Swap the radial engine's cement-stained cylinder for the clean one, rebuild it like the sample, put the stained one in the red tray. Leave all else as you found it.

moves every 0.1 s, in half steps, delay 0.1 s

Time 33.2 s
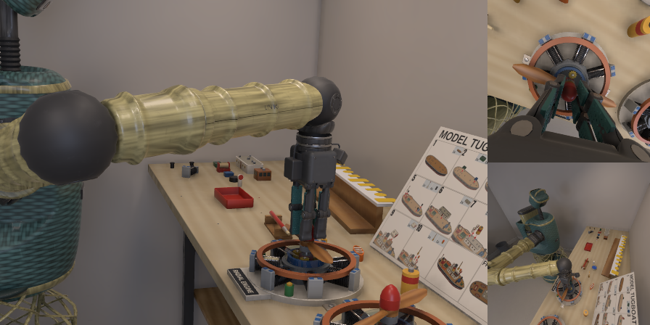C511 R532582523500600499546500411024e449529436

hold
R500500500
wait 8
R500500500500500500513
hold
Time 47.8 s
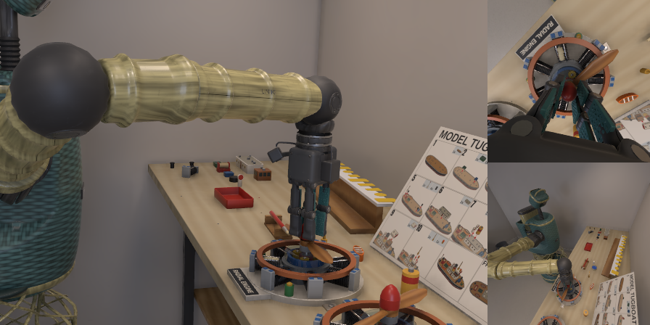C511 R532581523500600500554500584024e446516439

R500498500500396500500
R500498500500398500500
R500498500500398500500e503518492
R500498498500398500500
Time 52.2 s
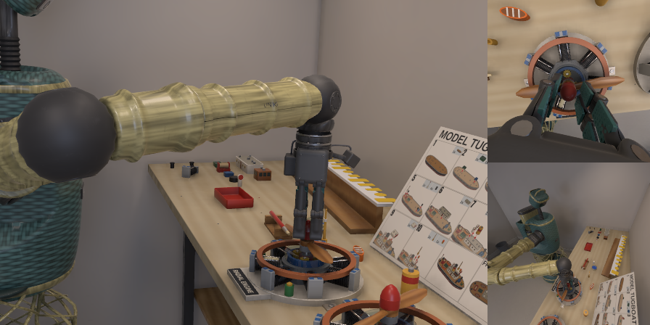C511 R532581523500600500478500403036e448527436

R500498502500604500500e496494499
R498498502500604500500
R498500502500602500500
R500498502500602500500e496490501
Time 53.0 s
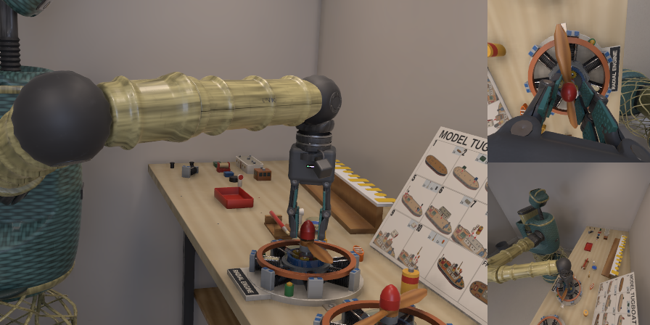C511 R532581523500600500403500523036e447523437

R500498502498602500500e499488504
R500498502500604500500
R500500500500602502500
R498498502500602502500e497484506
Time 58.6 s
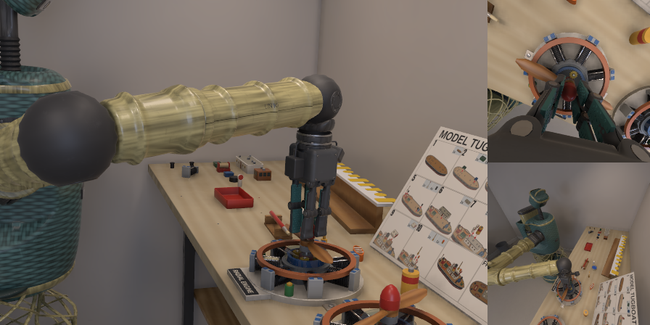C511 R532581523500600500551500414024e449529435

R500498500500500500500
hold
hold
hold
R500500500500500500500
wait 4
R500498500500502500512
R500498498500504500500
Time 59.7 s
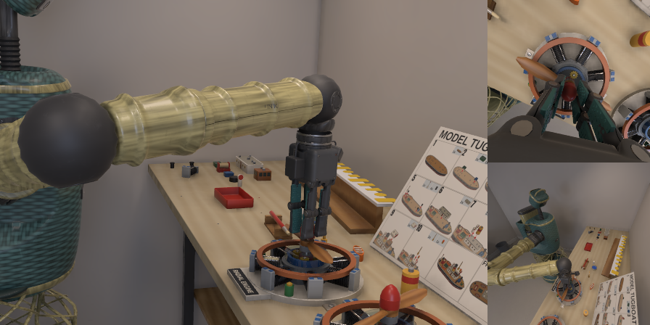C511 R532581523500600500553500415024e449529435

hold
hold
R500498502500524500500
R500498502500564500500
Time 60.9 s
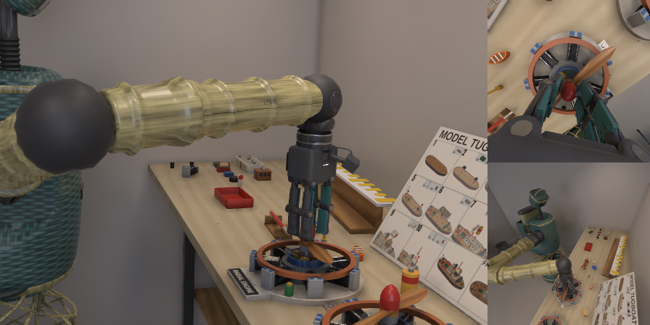C511 R532581523500600500426500433036e448525436

R498496500500598500500e498492502
R498498502498600502500
R500500502500594502500
R500498502500562500500
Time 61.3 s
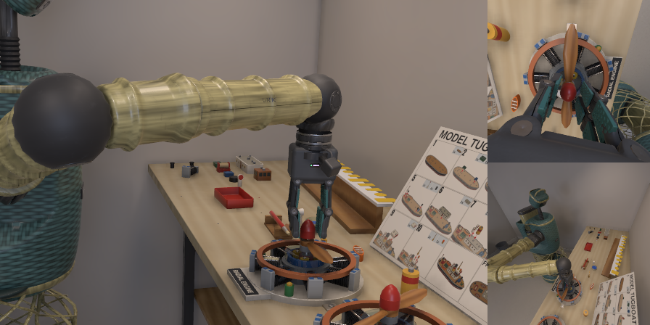C511 R532581522500600500400500502036e447523437

hold
R500500500
R500500500500500500482
hold
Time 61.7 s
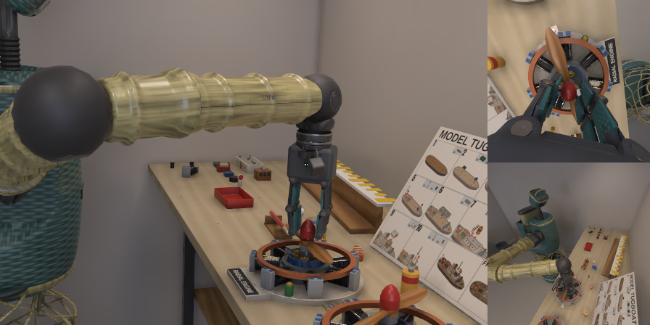C511 R532580523500600500404500529036e447522437

hold
hold
R500500500500494500500
R500498500500462500500e504510499
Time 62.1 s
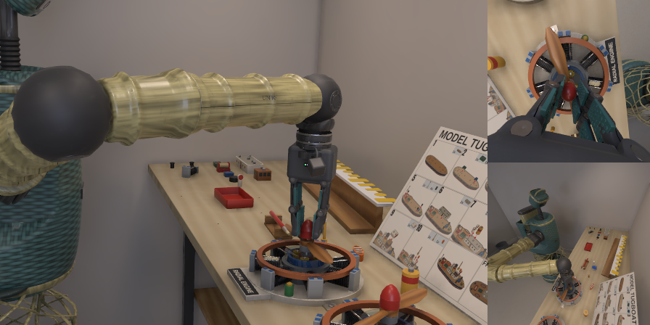C511 R532581523500600500404500529024e447522437

R500498500500424500500
R500498500500404498500
R500498500500400498500e502512498
R500496500500400500500
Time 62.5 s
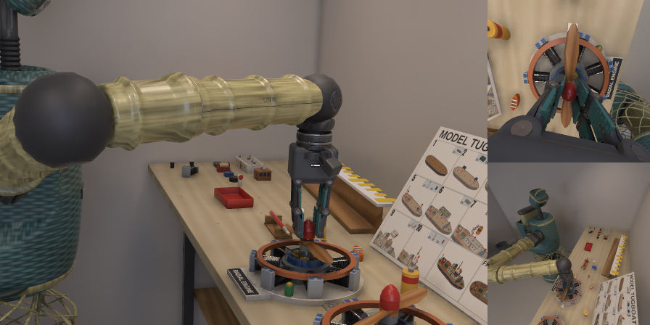C511 R532581523500600500402500481024e447524436

R500496500500400498500
R500496500500400498500e503514496
R500494500500400498500
R500494500500400498500
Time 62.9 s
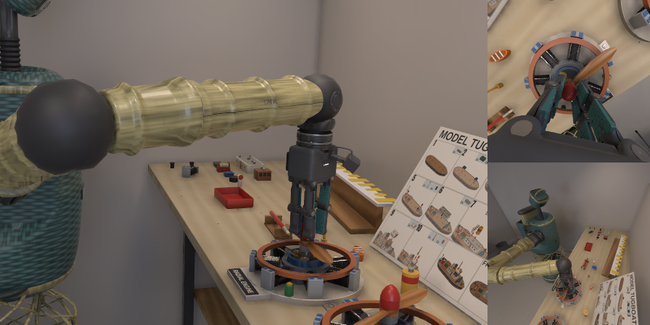C511 R532581523499600500442500418024e448526436

R498494500500400498500
R498494498500402498500e501512496
R498492498500402498500
R498492498500416500500
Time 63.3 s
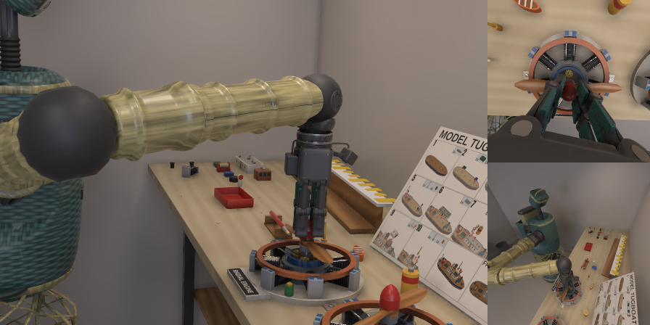C511 R532580523500600500514500401024e448528436

R500492500500454500500
R500492500
hold
hold
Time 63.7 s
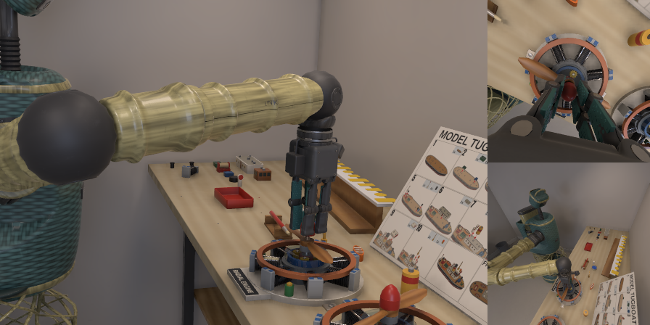C511 R532579523500600500551501414024e448528435

hold
R498480500
R495464505498506500500
R482464528498522500500e505482509
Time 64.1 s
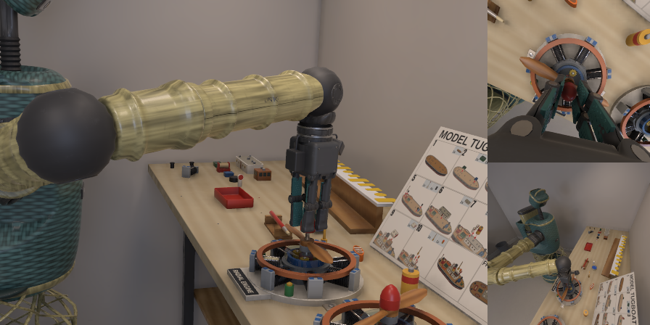C511 R532576523500600500551500414024e448528435

R469472550500540500500e508478513
R456484569500558500500e512470518
R444494585500572502500e517462525
R441498593500576502500e515442534
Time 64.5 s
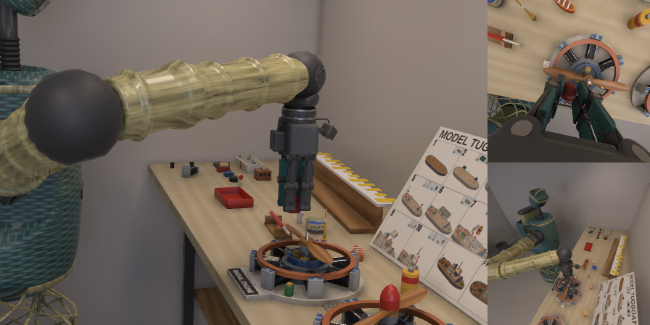C511 R524571534500600499518499402024e450522438

R440500595502578500500
R439498592502580500500
R439498592502580502500
R440498595502580502500
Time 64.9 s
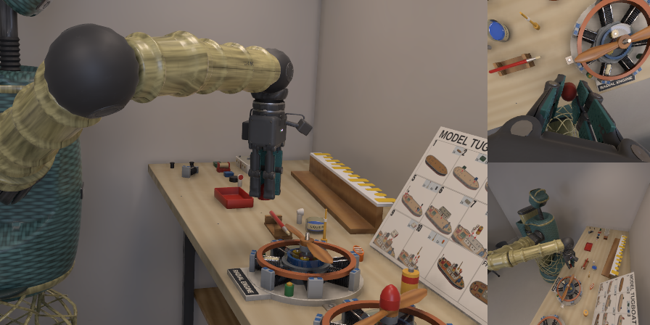C511 R510572554500600499459499409024e453509447

R438498596502580500500e517430563
R436498596502580500500e516428571
R436506598502582502500e515420583
R438516598502582502500e513418593
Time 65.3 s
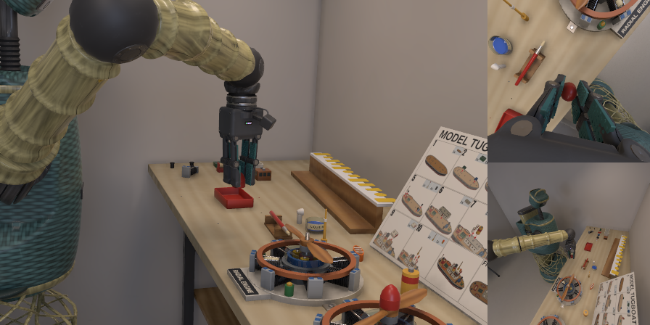C511 R497572575500600499414500450024e457493461

R451544578502566500500e519442583
R466574552502544500500e529470569
R484600526502522500500e539498550
R495606509502508500500e538502546
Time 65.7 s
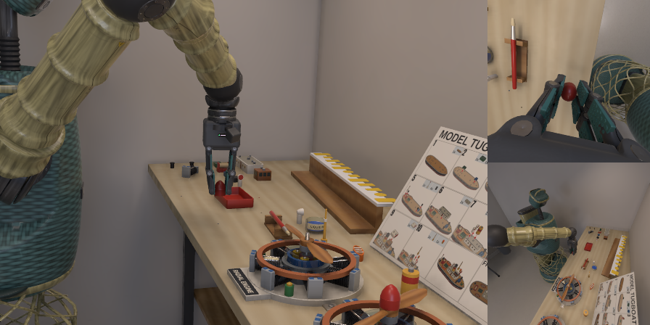C511 R487584590500600499400500490024e462479480

R500584502e528502534
R500554500e521506521
R500530498
R500514500
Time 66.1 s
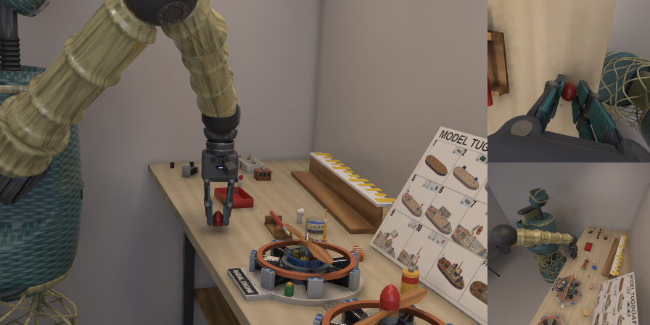C511 R487600590500600500400500492024e469480488

R500508502
R500508502
R500506500
hold
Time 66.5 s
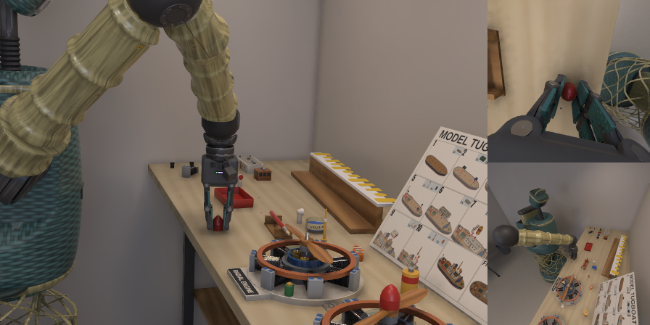C511 R487602590500600500400500492024e470481489

hold
R500500500500500500515
hold
hold
hold
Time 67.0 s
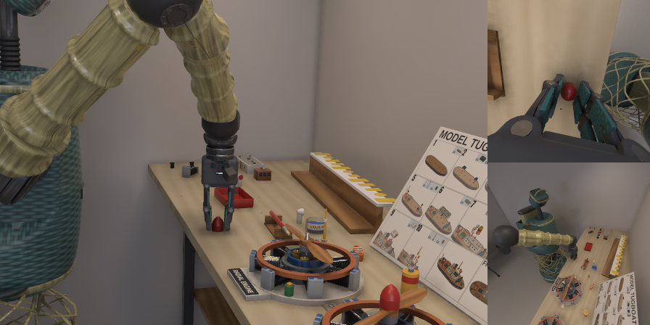C511 R487602590500600500400500492029e470481489

hold
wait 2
R500482502
R500462502
R500434500e469488475
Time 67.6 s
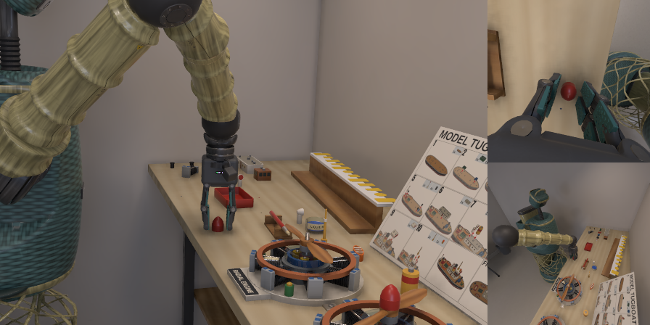C511 R487601590500600500400500492039e469480489

R500414498e460486468
R506420489498500500500e462488468
R514440474496500501508
R534468446492500501500
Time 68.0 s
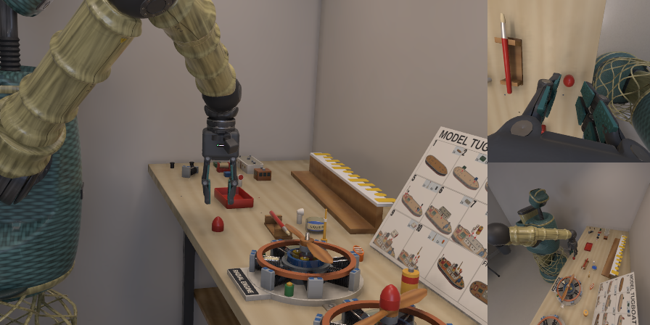C511 R487585589501600500400501492039e461477482

R550490420488500500519
R558500405486500498500e483526449
R565500398484500498511e483530447
R565502396484500498500e480526455
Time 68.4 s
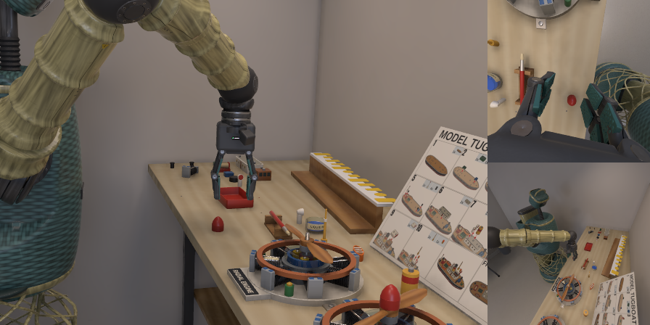C511 R497581573500600492400500492058e456481472

R565502396484500498511e481522461
R563500396484500498500e483520465
R563500394482500497511e484520469
R563500394482500497500e487520474
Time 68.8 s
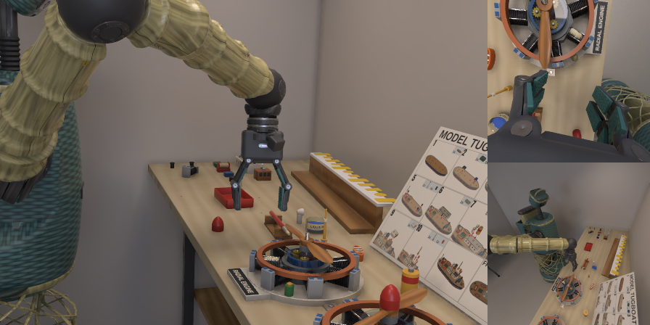C511 R512581550501598482400500492079e452487462

R565500396482500497510e489516478
R563500400484500498500e492514483
R557500411486500498500e496512487
R542500433488500498500e497506492
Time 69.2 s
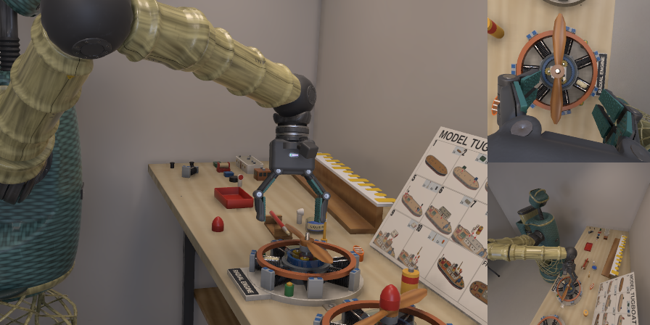C511 R526581528502596472400499492099e449492456

R526500459490498499500e500502498
R513498482
hold
R500500500
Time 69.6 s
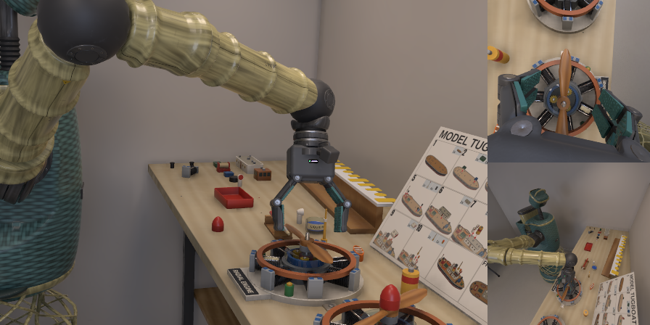C511 R532581517502594466400499491099e449493455

hold
hold
hold
hold
R500514502500502498500
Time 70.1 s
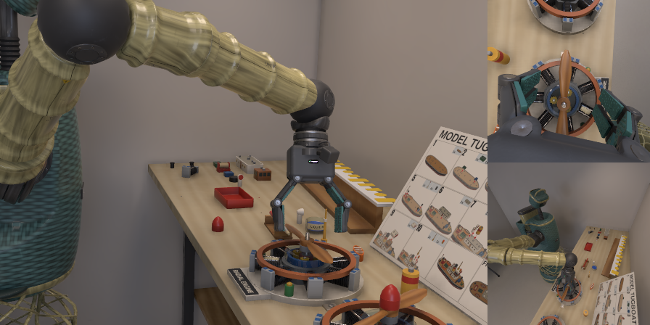C511 R532581517502594466400499491099e449493455

R500532500
R500548500
R500556500e518518501
R500548500e516518498
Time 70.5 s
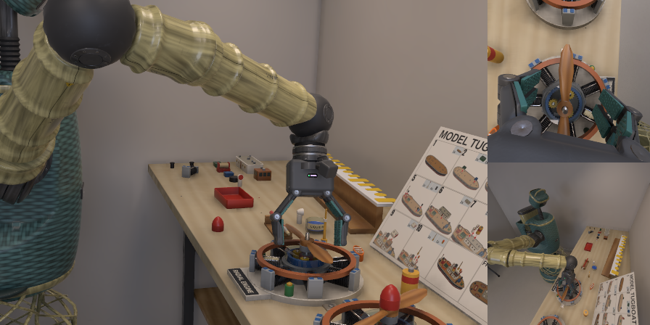C511 R532589517503594466400500492099e451494455

R500534502e512514500
R500516502
hold
hold
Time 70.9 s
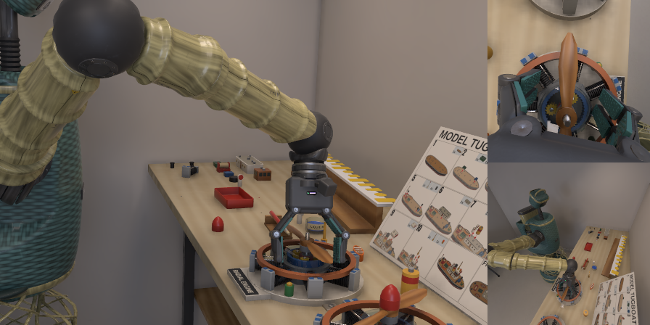C511 R532595517503594466400500492099e454497455

R500500500500500500482
hold
hold
hold
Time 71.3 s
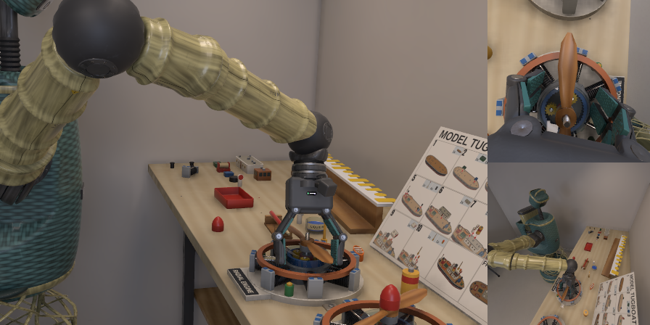C511 R532595517503594466400500492089e454497455

hold
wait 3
R500490502
R500476502
R500456502
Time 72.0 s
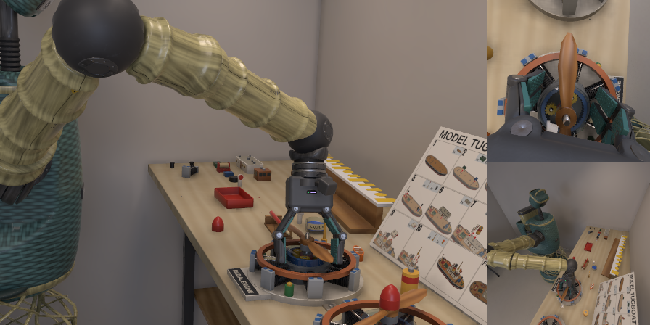C511 R532594517503594466400500492089e453497455

R500438502e480484497
R500428502e478482497
R498426502e478480499
R492440511500494500500e482482499
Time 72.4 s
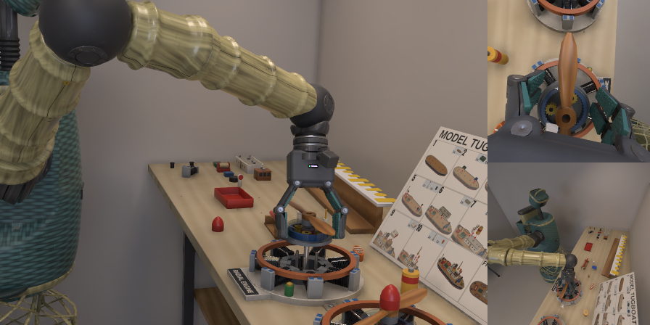C511 R532581517503594466400500492089e449494455

R485456522498486500500e486486502
R474478539498474500500
R464490554500464500500
R457496563500456500500
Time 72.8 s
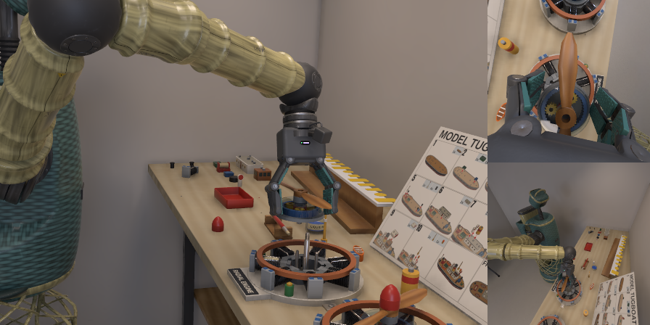C511 R528573523508594466403500477089e446490455

R454498568502452500500e496498497
R452500570502452500500e499502496
R452500570502450500500e500498502
R452500572500450500500e501496504
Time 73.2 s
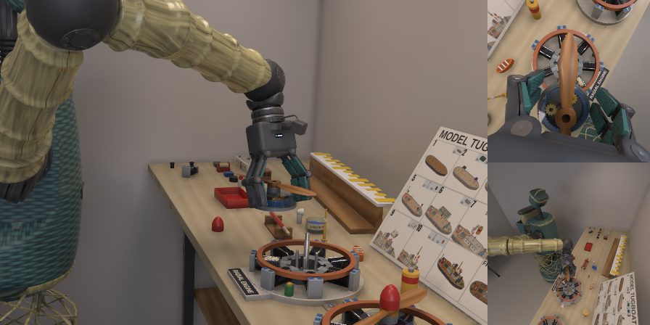C511 R518573538520594471417500444089e445489455

R452500572500452500500e503496506
R452510568502454502500e507498507
R457522563502456502500e515500510
R466542552502464500500e523506511
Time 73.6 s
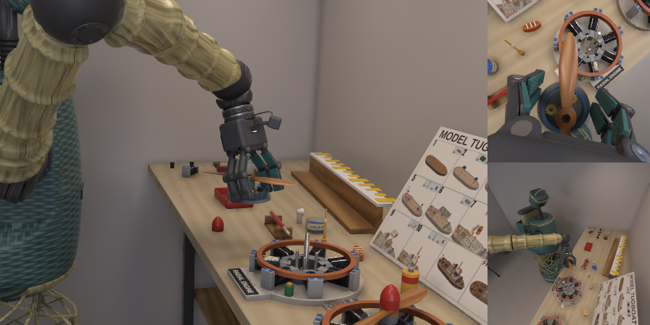C511 R507575553529594480443500418089e446487457

R477562537502476500500e531512512
R487576518502486502500e537518511
R495580507e539522512
R500576502e537522511
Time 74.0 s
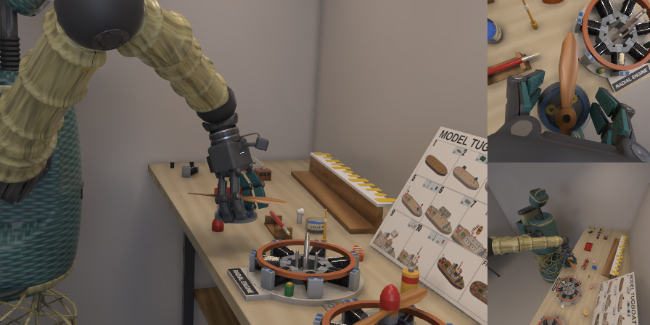C511 R503589560531594485457500410089e453489461

R500566500e533520511
R500546500e523516507
R498528500
hold
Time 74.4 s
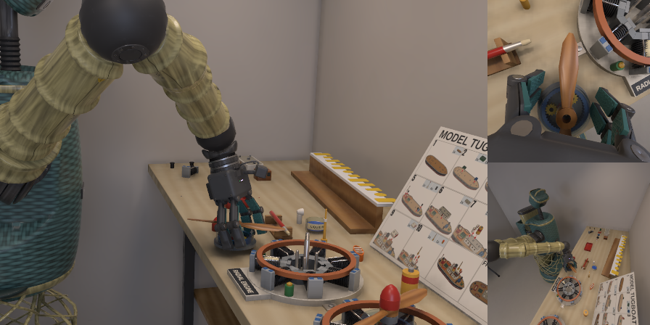C511 R503602560531594485457500410089e460493463

hold
R500498500
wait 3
R500500502
R500504502
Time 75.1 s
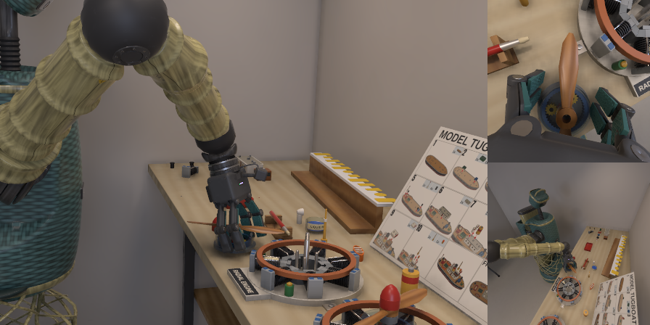C511 R503603559531594485457500410089e460493464

R500506500
R500504500
R500504502
R500504502
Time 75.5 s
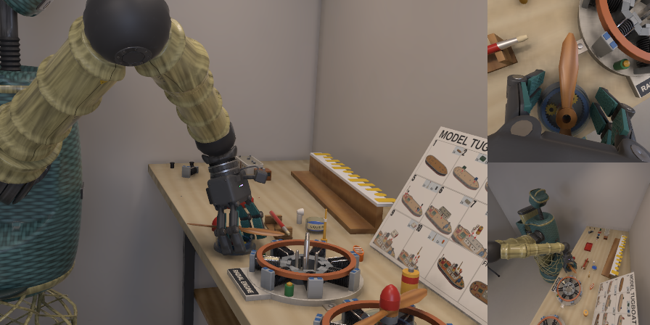C511 R503604559531594485457500410089e461494464

R500498500
R500498500
hold
hold
